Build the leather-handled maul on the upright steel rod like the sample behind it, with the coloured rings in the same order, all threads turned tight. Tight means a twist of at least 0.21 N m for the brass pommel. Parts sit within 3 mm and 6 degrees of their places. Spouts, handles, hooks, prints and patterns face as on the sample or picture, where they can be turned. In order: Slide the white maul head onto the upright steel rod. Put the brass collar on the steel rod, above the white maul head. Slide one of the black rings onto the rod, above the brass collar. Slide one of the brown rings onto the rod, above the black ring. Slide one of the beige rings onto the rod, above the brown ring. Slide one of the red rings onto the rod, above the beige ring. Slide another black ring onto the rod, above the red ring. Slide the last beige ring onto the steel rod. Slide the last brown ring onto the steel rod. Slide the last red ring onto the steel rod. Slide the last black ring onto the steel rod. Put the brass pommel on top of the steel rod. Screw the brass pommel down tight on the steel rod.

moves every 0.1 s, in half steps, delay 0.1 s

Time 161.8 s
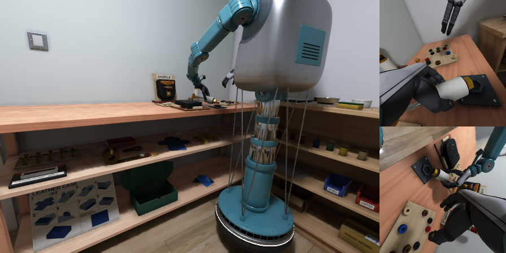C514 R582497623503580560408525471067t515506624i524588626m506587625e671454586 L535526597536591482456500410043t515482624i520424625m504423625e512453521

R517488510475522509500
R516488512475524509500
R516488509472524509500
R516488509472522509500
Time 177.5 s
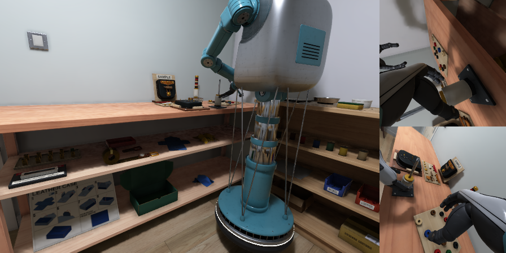C514 R596490628500600501401500516067t515506624i524588626m506587625e678451586 L563519584423554534458497409081t515501624i521405626m504405625e527460525

L528444449
L480454443497498496500e458484493
R500500500 L434466442498496492500e419476477
L410470445495496484500e396470457
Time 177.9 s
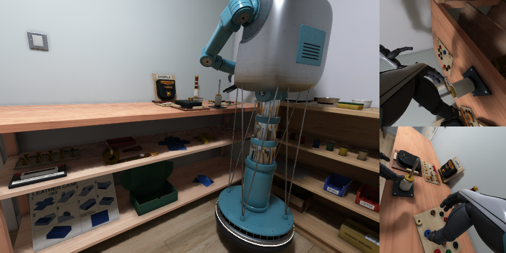C514 R596490628500600500401500515067t515506624i524588626m506587625e678451586 L565508573424556533458497409081t515501624i521405626m504405625e525458526

L404470451492494477500e384462441
L401466460492494473500e384450428
L399464471492494473500e388438414
L396462481491494472500e399430402
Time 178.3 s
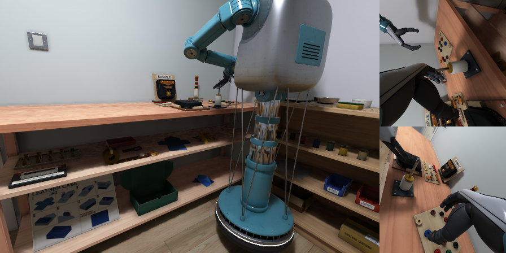C514 R596490628500600500401500515067t515506624i524588626m506587625e678451586 L545502563435570528461500408081t515501624i521405626m505405625e501450514

L397460488492494470500e411424393
L396460490492494470500e429422386
L395460491491494472500
L395460491491494472500
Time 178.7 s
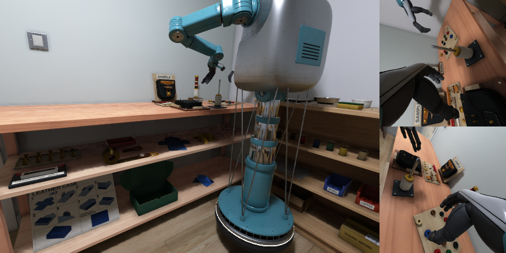C514 R596490628500600500401500515067t515506624i524588626m506587625e678451586 L523494560451585520465502406081t515501624i521405626m505405625e481434491

L395460491490494469500
L397456491490494469500
L399452487492492470500
L406448479492492470500
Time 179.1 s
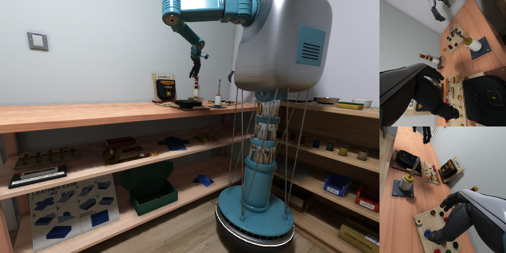C514 R596490628500600500401500515067t515506624i524588626m506587625e678451586 L501485557470595512470502405081t515501624i521405626m505405625e476421468

L414442470492494470500
L424434460492494470500
L435428452492494470500
L450424446490496469500
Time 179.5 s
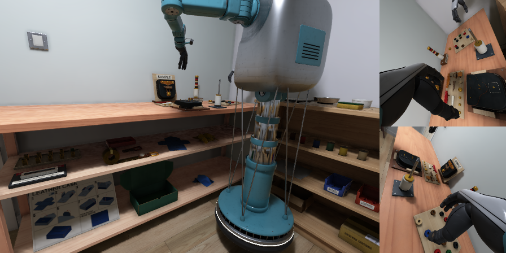C514 R596490628500600500401500515067t515506624i524588626m506587625e678451586 L483472550491599505476503403081t515501624i521405626m505405625e477416454

L462420442490496469500
L471420438490496469500
L475420435490494469500
L475420433492494470500
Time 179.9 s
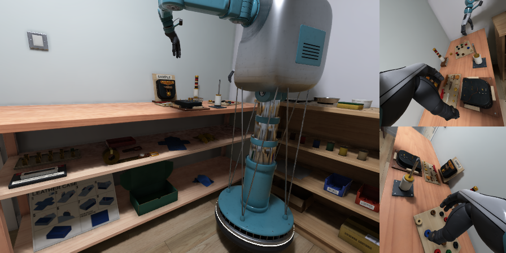C514 R596490628500600500401500516067t515506624i524588626m506587625e678451586 L476454537514599500480503402081t515501624i521405626m505405625e480415446

L475422435491496472500
L477426439491498479500
L482434446493498487500
L488454461495498493500
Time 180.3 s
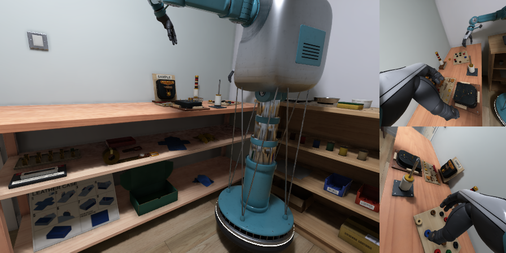C514 R596490628500600500401500516067t515506624i524588626m506587625e678451586 L471437523531595496483502401081t515501624i521405626m505405625e481414442

L493472475
L497488489
hold
hold
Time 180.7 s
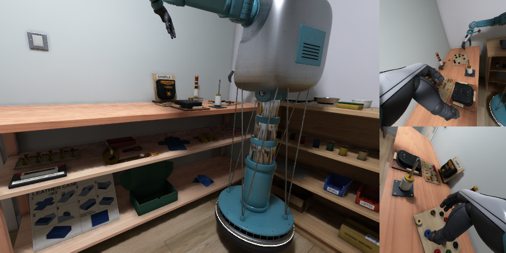C514 R596490628500600501401500516067t515506624i524588626m506587625e678451586 L470431518534594495484500401081t515501624i521405626m505405625e482413441

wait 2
Rm500499500
Rt501496501i498505501m499487496
Rt501489501i495512500m498466480
Rt501485499i494515498m499462462
Rt500487498i494511498m501473460
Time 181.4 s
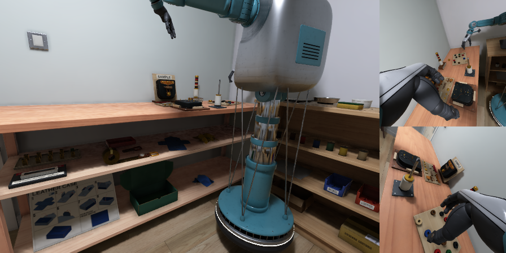C514 R596490628500600501401500516067t515501625i522594626m505570619e678451586 L470432518534594495484500401081t515501624i521405626m505405625e481413441

Ri496506498
hold
Rm501499494
Rm500500495
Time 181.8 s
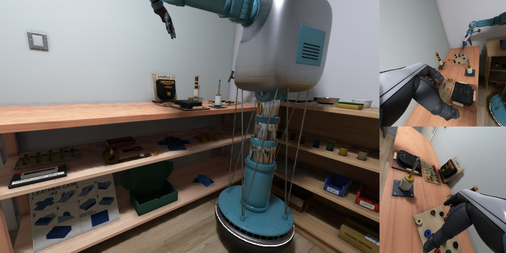C514 R596490628500600501401500516070t515488623i516604624m506543579e678451586 L470432518534594495484500401081t515501624i521405626m505405625e481413441

hold
hold
hold
R507496504t500510502i500494501
R515492511t500516502i500488501
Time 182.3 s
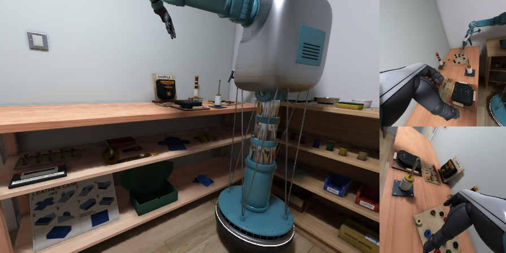C514 R596490628500600501401500516071t515488623i516603625m506543574e678451586 L470432518534594495484500401081t515501624i521405626m505405625e481413441

R528484523500502500500t500515501i500490500
R541480530497504501500t500510500i500494499
R541480530495514504500t500508499i500493499
R535482527493526508500t500503500i500496500
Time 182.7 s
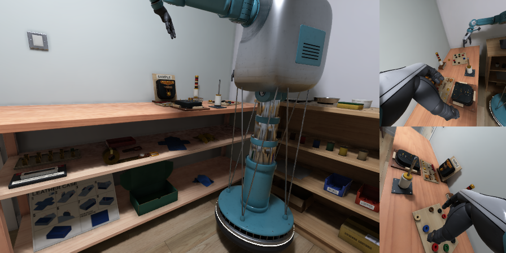C514 R601487632499600500401500517047t515505625i516590626m506543574e680449587 L470432518534594495484500401081t515501624i521405626m505405625e481413441

R533484523492532509500t501517499i501483499m501500497
R529484521491534511500t500502500i500498500m501500500
R526484519491534511500t500511499i500489499m500500499
R526486519490534510500t499494500i499505500m500500501
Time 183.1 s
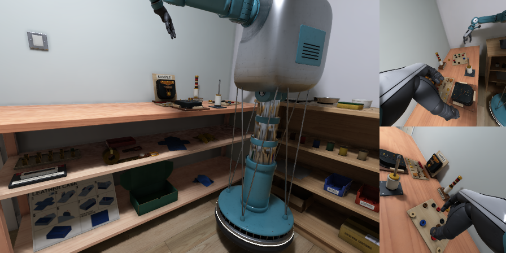C514 R608483638492600495408494538030t516516624i516578625m506543573e687448585 L470432518534594495484500401081t515501624i521405626m505405625e481413441

R526486519490534510500m500500501
R526486519491534511500
R526486519492534509500e528488491
R526484519492534509500e525488491
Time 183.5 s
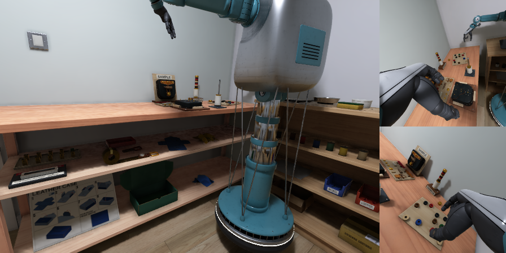C514 R613480642482598491421491561037t515511624i515582625m506543574e692447583 L470432518534594495484500401081t515501624i521405626m505405625e481413441

R527486517491534511500
R527486517491534511500
R526486519491534511500
R526486519491534511500
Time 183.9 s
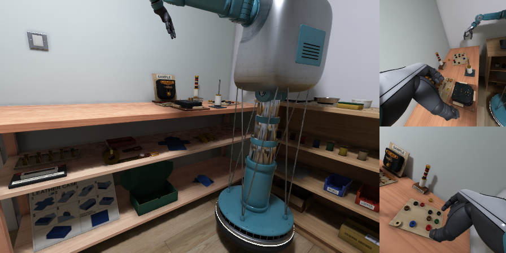C514 R619476646472596491440490580038t515511624i515583625m506543574e697445580 L470432518534594495484500401081t515501624i521405626m505405625e481413441

R527486517490534510500
R527484517492534509500
R527486517492534509500
R527488517491534511500
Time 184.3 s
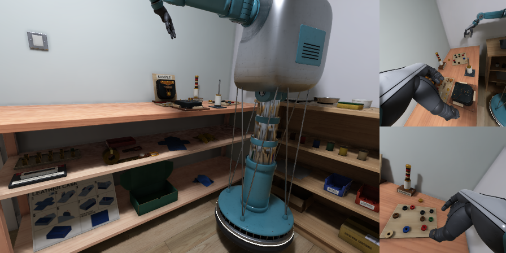C514 R624473650462592493463492593038t515511624i515583625m506543574e701444579 L470432518534594495484500401081t515501624i521405626m505405625e481413441

R527488517491534511500
R529490518490532510500
R531490522491530508500
R533492523493528508500
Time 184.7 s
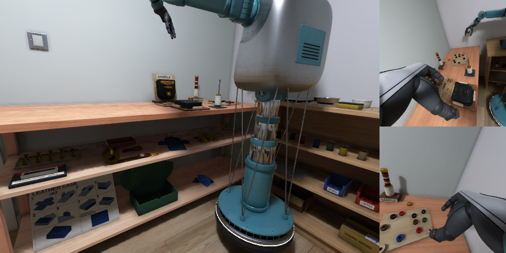C514 R630470654454589497488497599038t515511624i515583625m506543574e703444577 L470432518534594495484500401081t515501624i521405626m505405625e481413441

R528496520497516505500
R519498515499506502500
R509498508
hold
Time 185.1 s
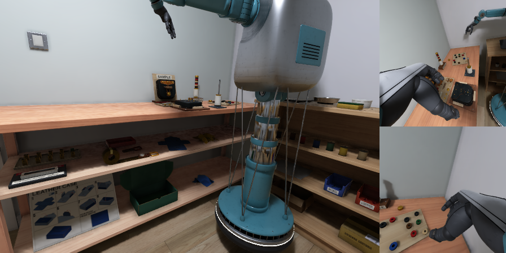C514 R636469658450587501502500600038t515511624i515583625m506543574e704443577 L470432518534594495484500401081t515501624i521405626m505405625e481413441

hold
R500500500
B500500501
B504499510
B511496526
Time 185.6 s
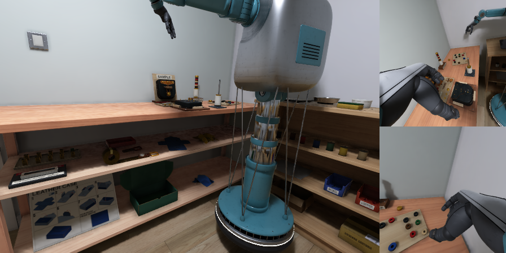C514 R635469659450587501501500600038t515511624i515583625m506543574e704443577 L470432518534594495484500401081t515501624i521405626m505405625e482413441

B517494543
B522492555
B525492561
B525492560
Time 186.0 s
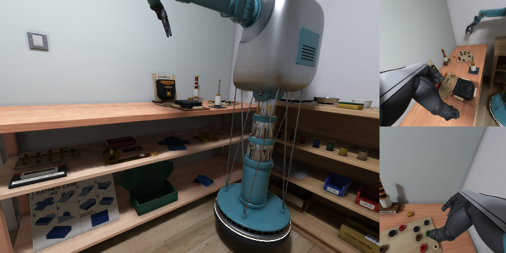C514 R610469669450587494487500599038t515510624i515583625m506543574e691443595 L466432506534594500498500400081t515501624i521405626m505405625e487413433

B522493553
B517494541
B510496524
hold
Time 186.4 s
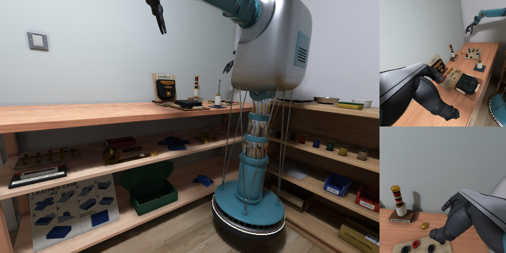C514 R580469677452587486472500596038t515510624i515583625m506543574e671443617 L463432494534594505513500401081t515501624i521405626m505405625e496413424

hold
hold
hold
hold
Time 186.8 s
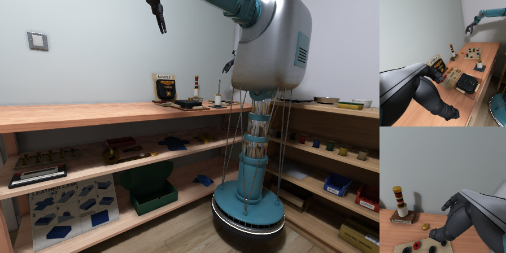C514 R580469676452587486472500596038t515510624i515583625m506543574e669443618 L463432493534594505513500401081t515501624i521405626m505405625e496413423

hold
hold
hold
L500502500
R500498500e499504502 L500506500e500506500
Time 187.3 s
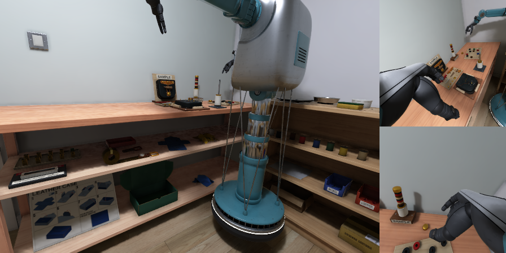C514 R580469676452587486472500596038t515510624i515583625m506543574e669443618 L463432493534594505513500401081t515501624i521405626m505405625e496413423

Re501508503 L500512500e500512500
Re500510504 L500518500e500516500
Re499514506 L499522502e500520500
Re499518506 L499526502e499526502
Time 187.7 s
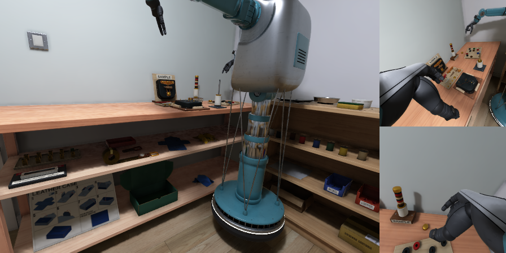C514 R580469676452587486472500596038t515510624i515583625m506543574e669444619 L463434493534594505513500401081t515501624i521405626m505405625e497416423

Re500520509 L500530500e499530502
Re500522509 L500532500e500532500
R500498500e497524510 L500536500e500534500
Re496526511 L500538500e500536500
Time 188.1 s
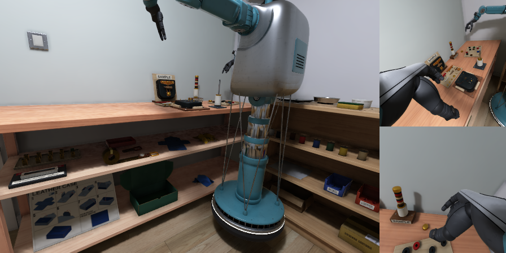C514 R580469676452587486472500596038t515510624i515583625m506543574e669449621 L463441494534594505513500401081t515501624i521405626m505405625e496422423

Re496528511 L500542500e500540500
Re493530512 L500544500e500540500
Re493530512 L500542500e500540500
Re493530512 L500544500e500540500
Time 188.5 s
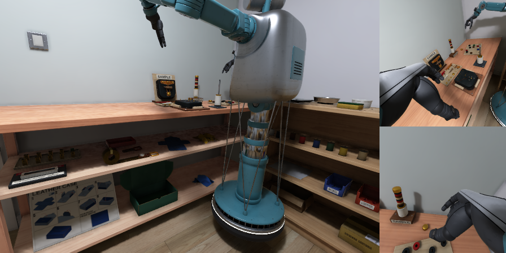C514 R580469677452587486472500596038t515510624i515583625m506543574e668455623 L463450494534594505513500401081t515501624i521405626m505405625e497430423

Re490530513 L500544500e500538500
Re490528513 L500542500e500536500
Re490528513 L500540500e500532500
Re489526512 L500538500e503530499
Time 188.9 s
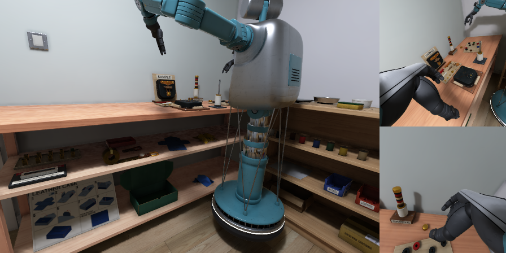C514 R580468677452587486472500596038t515510624i515583625m506543574e666461626 L463459494534594505513500401081t515501624i521405626m505405625e497439423

R500500500e490524510 L500534500e503526499
Re490522510 L500530500e503522499
R500502500e492520509 L501528498e503520499
Re492516509 L500524500e503516499
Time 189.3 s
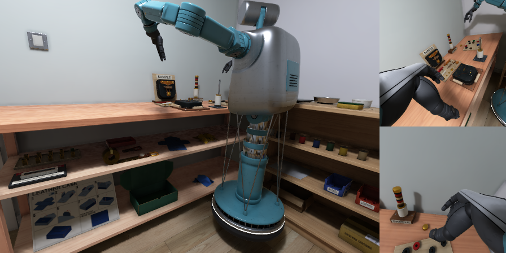C514 R580468676452587486472500596038t515510624i515583625m506543574e664467628 L463467494534594505513500401081t515501624i521405626m505405625e497444422

R500502500 L500518500e503512499
R500502500 L501514498e504510497
L501508498e504504497
Le504500497
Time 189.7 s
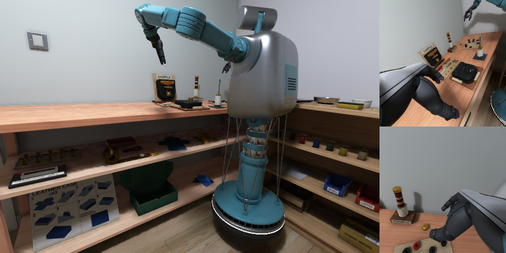C514 R580468676452587486472500596038t515510624i515583625m506543574e662469630 L463471494534594505513500401081t515501624i521405626m505405625e498447422

hold
hold
R503514499
R506530497
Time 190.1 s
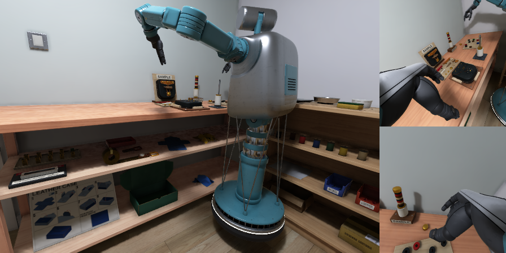C514 R580468676452587486472500596038t515510624i515583625m506543574e662470630 L463471493534594505513500401081t515501624i521405626m505405625e498447422

R507554495
R506578497
R506596497
R506604497
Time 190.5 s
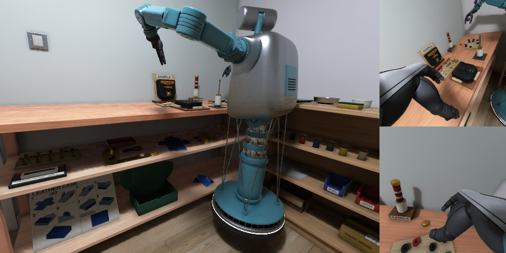C514 R581480676452587486472500596038t515510624i515583625m506543574e668472627 L463471493534594505513500401081t515501624i521405626m505405625e498447422

R506608497
R506608497
R505608496500498500500
R506606497
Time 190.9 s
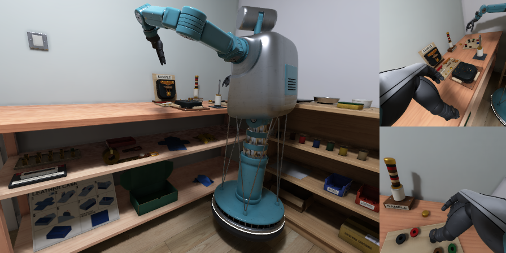C514 R583503675452587486472500596038t515510624i515583625m506543574e675477622 L463471493534594505513500401081t515501624i521405626m505405625e498447422

R506600497
R506588497
R505564496
R504540497
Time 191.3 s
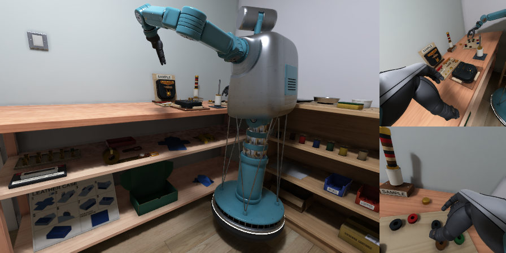C514 R584524674452587486471500596038t515510624i515583625m506543574e677483619 L463471494534594505513500401081t515501624i521405626m505405625e498447422

R501518498
hold
R500500500
hold
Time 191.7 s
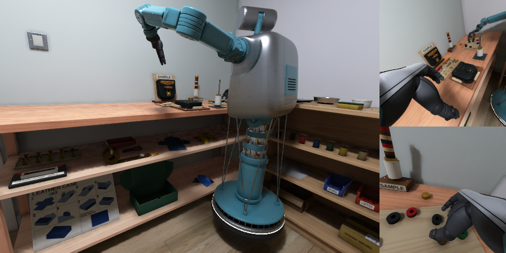C514 R585529674452587486471500596038t515510624i515583625m506543574e676485618 L463471493534594505513500401081t515501624i521405626m505405625e498447422

hold
hold
R501500503
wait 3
R494504503t500506500i500495500
R489510508
